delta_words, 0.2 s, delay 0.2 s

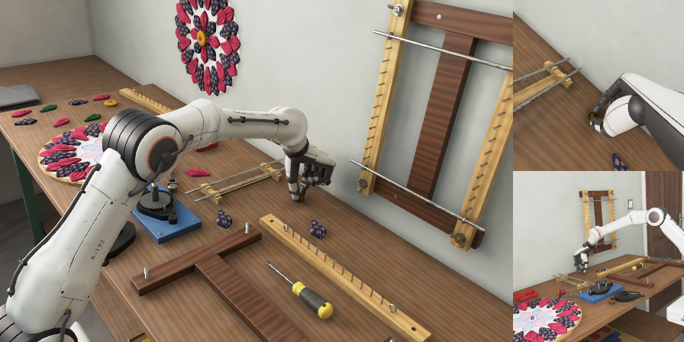R 159 698 1084, -1 100 1, 66 0 76, 1, tips 21 50 176, 25 82 178, 7 62 100, -14 57 89, -30 56 80. Base. Camera 1524, 3 50 86, 100 -5 0

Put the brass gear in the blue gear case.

R up 7 close 1t502514496i500486495m502500493r500501493l500502494
